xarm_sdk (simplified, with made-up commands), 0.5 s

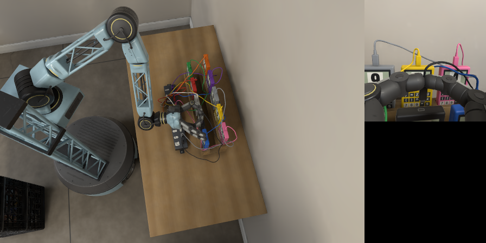R 296 -717 233, 43 -89 14, -90 -43 0, 0, tips 0 -13 158, 30 113 166, 0 7 160, -30 113 166. Base. Camera -185 -818 1420, 32 14 -94, 39 -92 0
arm.set_servo_cartesian([296.0, -716.6, 233.4, 1.4, -82.1, 114.3])
arm.set_gripper_position(0)
arm.move_thumb(0.0, -12.8, 157.9)
arm.move_index(30.3, 112.9, 166.3)
arm.move_middle(0.0, 7.4, 160.2)
arm.move_ring(-30.3, 113.5, 165.6)
base.move(0.0, 0.0, 0.0)

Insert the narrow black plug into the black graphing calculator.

arm.set_servo_cartesian([296.2, -717.4, 231.2, 1.5, -82.2, 113.9])
arm.move_thumb(0.0, -8.3, 155.5)
arm.move_index(30.3, 112.4, 166.5)
arm.move_middle(0.0, -0.6, 155.2)
arm.move_ring(-30.3, 113.0, 166.0)
base.move(0.3, 0.0, 0.0)
